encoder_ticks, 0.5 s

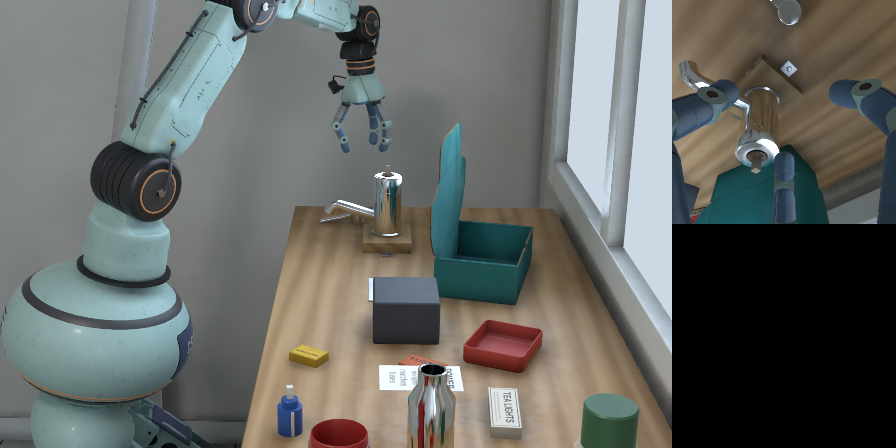R joints -47 25 77 -14 69 42, 396 388 195, 9 -3 -100, 98 18 9, 74, tips 0 -45 147, 39 23 147, -38 22 147. Torso joints 184. Base. Camera 225 -1808 749, 5 95 -32, 100 -5 0
1508,2330,2929,1889,2830,2522,74,0,-45,147,39,23,147,-38,22,147,184,0,0,2048

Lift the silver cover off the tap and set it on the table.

1624,2281,2982,1951,2818,2680,74,0,-45,147,39,23,147,-39,23,147,184,0,0,2048
